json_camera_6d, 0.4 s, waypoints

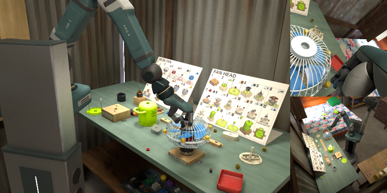R 137 118 979, 1 94 33, 95 9 -28, 0, tips 21 44 80, 18 48 125, 6 44 75. Base. Camera 615, 0 -94 -33
{"arm": {"position": [0.137, 0.118, 0.979], "rotation": [0.298, -0.320, 0.900, 0.955, 0.094, -0.283], "gripper": 0.000, "thumb": [0.021, 0.044, 0.080], "index": [0.018, 0.048, 0.125], "middle": [0.006, 0.044, 0.075]}, "base": [0.000, 0.000, 0.000]}

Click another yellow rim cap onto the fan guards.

{"arm": {"position": [0.142, 0.133, 0.976], "rotation": [0.307, -0.317, 0.898, 0.952, 0.102, -0.289], "gripper": 0.000, "thumb": [0.022, 0.044, 0.080], "index": [0.017, 0.049, 0.125], "middle": [0.006, 0.044, 0.075]}, "base": [0.000, 0.000, 0.000]}
